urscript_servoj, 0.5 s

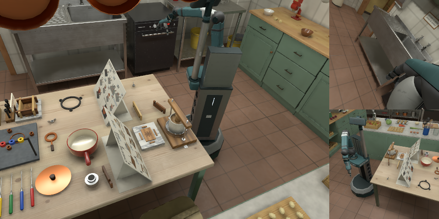R joints -51 3 101 39 0, 379 414 314, 0 0 -100, 64 77 0, 71, tips 15 -12 123, 15 106 123, 6 43 74. Torso joints 551. Base. Camera -1569 625 1201, 73 -12 -68, -8 -99 8
servoj([-0.8829, 0.0541, 1.7601, 0.6809, 0.0065])
rq_move(66)
set_thumb([0.015, -0.012, 0.123])
set_index([0.015, 0.106, 0.123])
set_middle([0.006, 0.043, 0.074])
set_torso([0.551])
set_base([0.000, 0.000, 0.0000])

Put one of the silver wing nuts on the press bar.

servoj([-0.8833, 0.0542, 1.7615, 0.6796, 0.0068])
set_base([0.033, 0.001, 0.0519])
